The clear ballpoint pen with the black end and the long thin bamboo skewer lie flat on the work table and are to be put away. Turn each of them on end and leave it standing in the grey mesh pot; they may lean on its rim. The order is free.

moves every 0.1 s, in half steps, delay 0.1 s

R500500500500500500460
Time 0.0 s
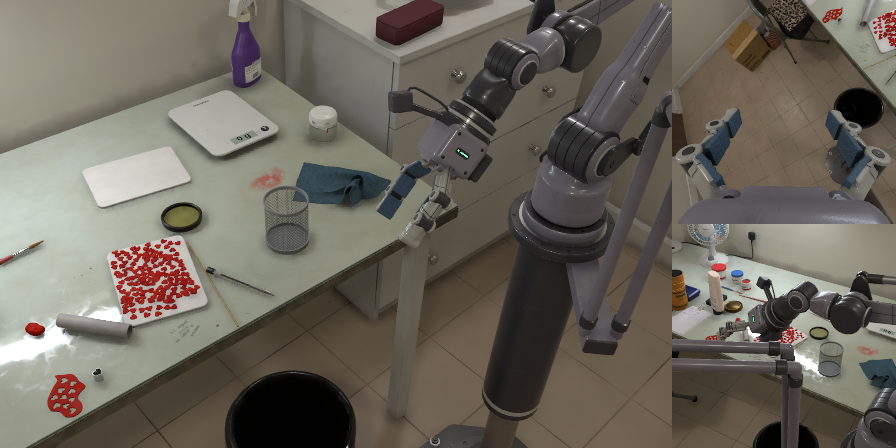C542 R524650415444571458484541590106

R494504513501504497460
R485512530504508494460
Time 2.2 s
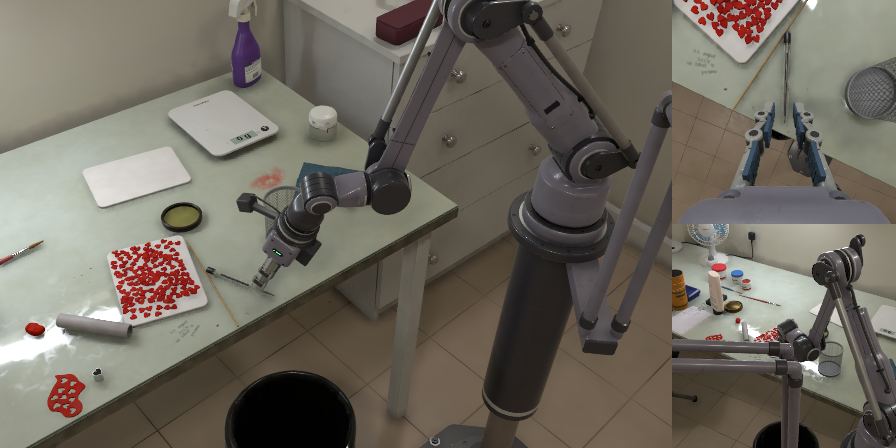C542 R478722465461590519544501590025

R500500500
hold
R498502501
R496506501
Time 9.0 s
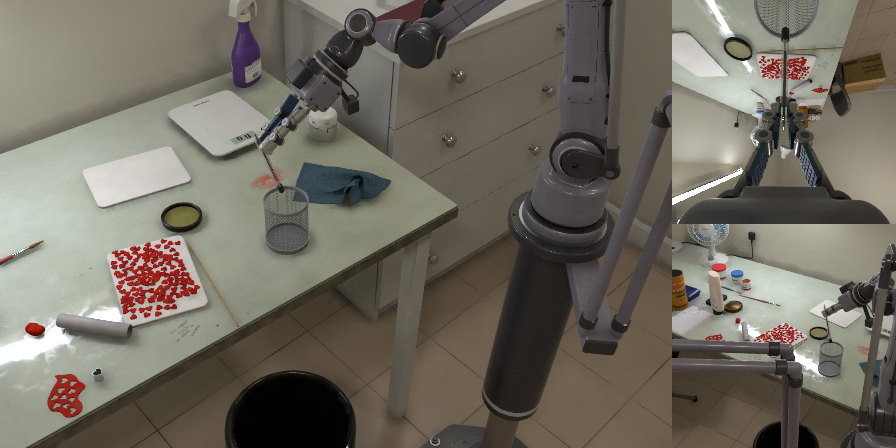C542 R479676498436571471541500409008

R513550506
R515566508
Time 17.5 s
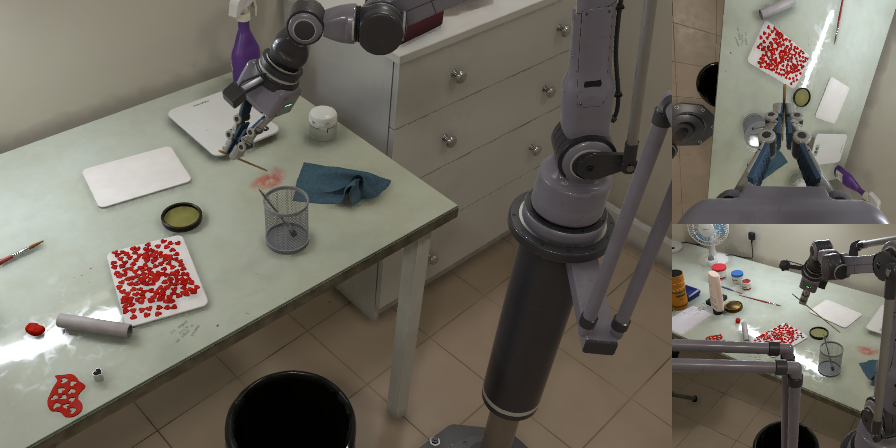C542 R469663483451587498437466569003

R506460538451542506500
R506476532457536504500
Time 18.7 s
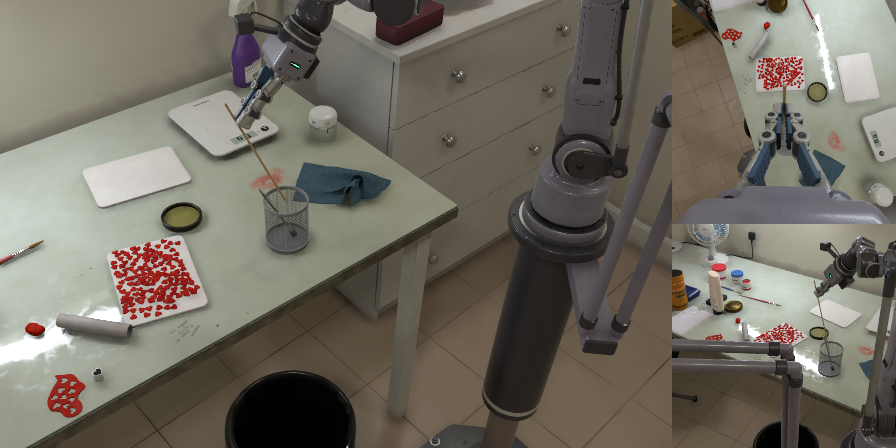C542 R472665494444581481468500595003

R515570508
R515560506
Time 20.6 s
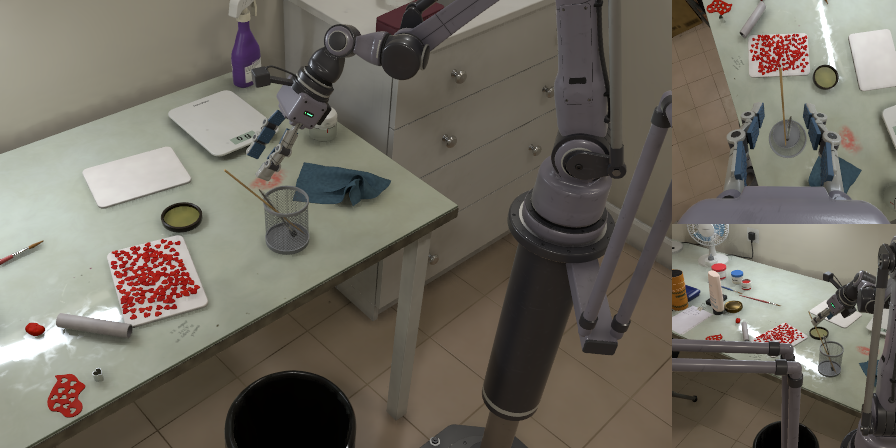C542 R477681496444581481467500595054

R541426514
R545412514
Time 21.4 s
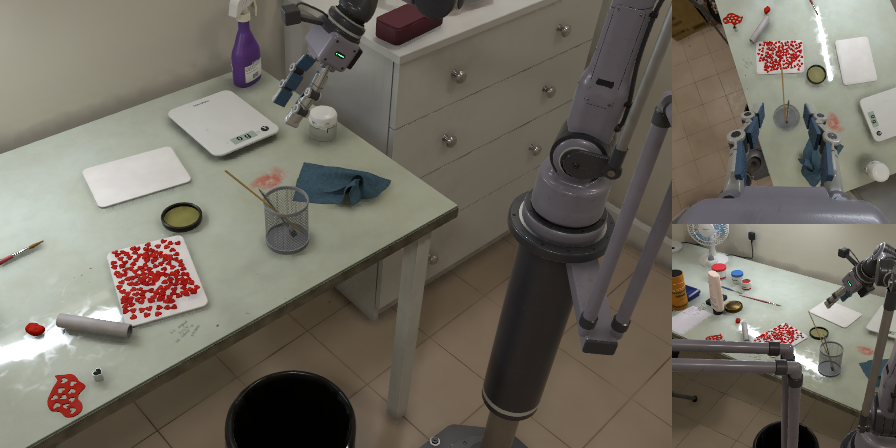C542 R488660499445581481468500595054

R500500500
hold
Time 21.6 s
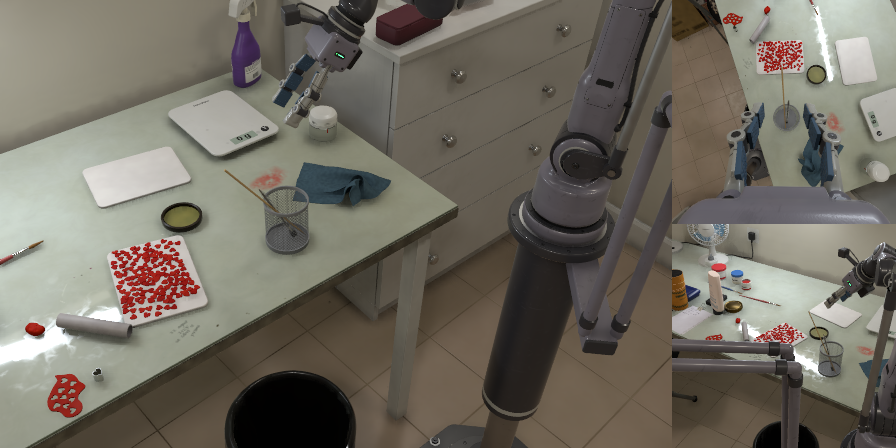C542 R488660499445581481468500595054

hold
hold
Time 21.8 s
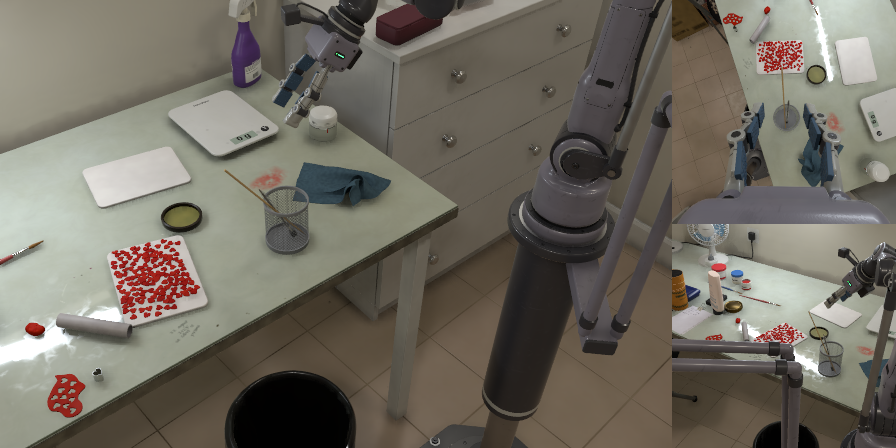C542 R488660499445581481468500595054

hold
hold
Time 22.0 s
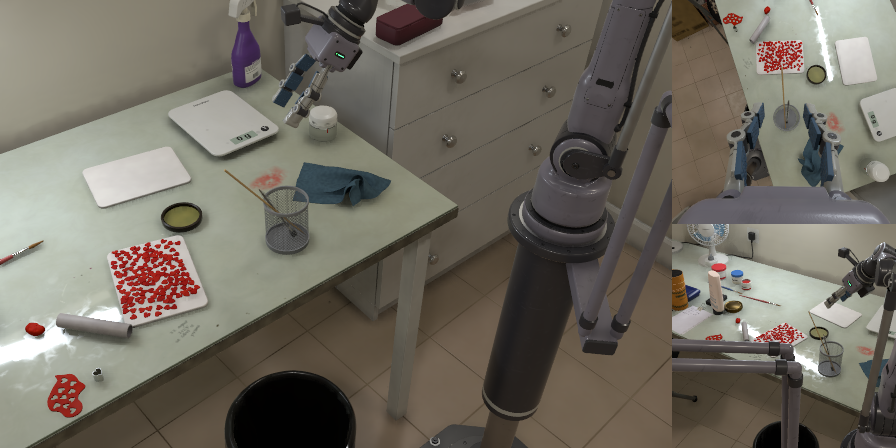C542 R488660499445581481468500595054

done
